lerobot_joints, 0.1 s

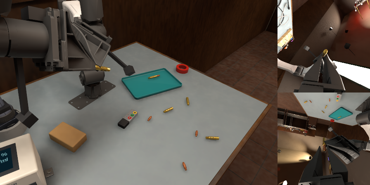R joints 54 0 88 25 63 -35, 291 111 306, 11 93 -36, -93 -3 -37, 19. L joints 25 -64 154 -10 62 -55, 285 143 293, 59 -79 14, 34 41 85, 9. Camera 584 -111 527, -46 64 -62, 79 62 5
{"right_j1.pos": 54.0, "right_j2.pos": 0.4, "right_j3.pos": 88.4, "right_j4.pos": 24.9, "right_j5.pos": 63.1, "right_j6.pos": -34.8, "right_grip.pos": 26, "left_j1.pos": 24.5, "left_j2.pos": -64.0, "left_j3.pos": 154.4, "left_j4.pos": -9.9, "left_j5.pos": 61.8, "left_j6.pos": -54.5, "left_grip.pos": 12}

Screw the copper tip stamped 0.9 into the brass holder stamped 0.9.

{"right_j1.pos": 54.7, "right_j2.pos": -0.4, "right_j3.pos": 89.3, "right_j4.pos": 27.6, "right_j5.pos": 61.4, "right_j6.pos": -60.7, "right_grip.pos": 26, "left_j1.pos": 24.5, "left_j2.pos": -64.0, "left_j3.pos": 154.4, "left_j4.pos": -9.8, "left_j5.pos": 61.8, "left_j6.pos": -54.5, "left_grip.pos": 5}
